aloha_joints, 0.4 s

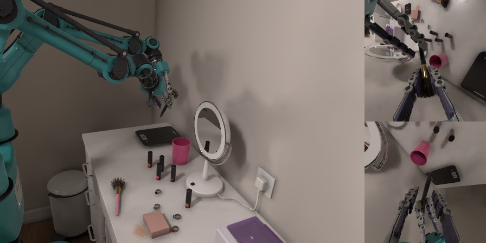R joints -9 22 121 23 54 -46, 673 5 1043, 53 40 -75, -70 70 -12, 38. L joints 4 43 106 40 85 23, 719 62 1048, 12 -63 -77, -43 66 -61, 20. Torso joints 131. Camera 243 -981 1457, 43 81 -41, 90 -44 7
[0.067, 0.749, 1.848, 0.694, 1.489, 0.393, 0.17, -0.158, 0.376, 2.117, 0.397, 0.939, -0.805, 0.33, 0.131]

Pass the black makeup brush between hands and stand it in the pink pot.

[0.058, 0.742, 1.844, 0.680, 1.471, 0.355, 0.00, -0.015, 0.186, 2.008, 0.487, 1.001, -0.963, 0.33, 0.131]
